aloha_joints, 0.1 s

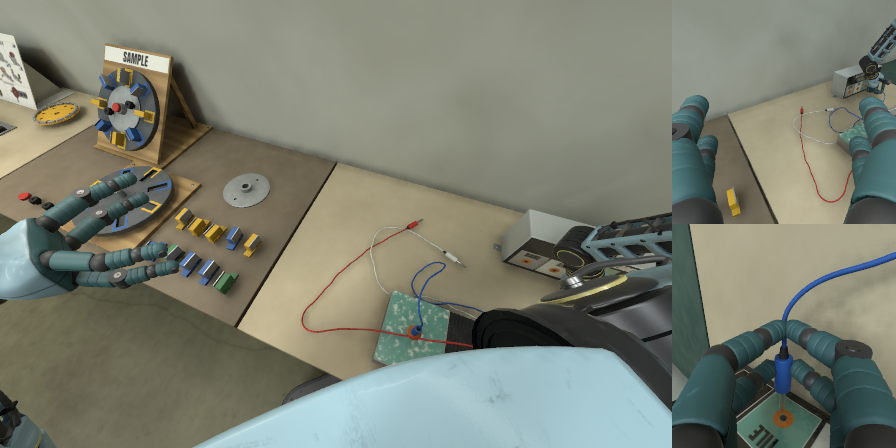R joints 10 105 -77 96 69 -55 -34, 78 -671 50, -49 -41 -77, 49 60 -63, 0, tips 19 -4 131, 19 7 132, -19 12 130, -19 -13 130. L joints 4 21 22 138 -80 86 -124, 373 138 402, 30 -94 -16, -95 -30 -4, 112, tips 19 66 131, 19 -66 131, -19 -66 131, -19 66 131. Torso joints 781. Base. Camera 120 -27 651, 55 -20 -81, -34 -94 0
[0.067, 0.359, 0.384, 2.414, -1.398, 1.502, -2.172, 1.00, 0.019, 0.066, 0.131, 0.019, -0.066, 0.131, -0.019, -0.066, 0.131, -0.019, 0.066, 0.131, 0.170, 1.832, -1.347, 1.684, 1.206, -0.961, -0.592, 0.00, 0.019, -0.004, 0.131, 0.019, 0.007, 0.132, -0.019, 0.012, 0.130, -0.019, -0.013, 0.130, 0.781, 0.000, 0.000, 0.000]

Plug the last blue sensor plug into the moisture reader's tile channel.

[0.067, 0.358, 0.383, 2.414, -1.398, 1.501, -2.172, 1.00, 0.019, 0.066, 0.131, 0.019, -0.066, 0.131, -0.019, -0.066, 0.131, -0.019, 0.066, 0.131, 0.168, 1.822, -1.347, 1.674, 1.199, -0.958, -0.588, 0.00, 0.019, 0.030, 0.104, 0.019, -0.039, 0.085, -0.019, -0.034, 0.090, -0.019, 0.032, 0.092, 0.781, 0.000, 0.000, 0.000]
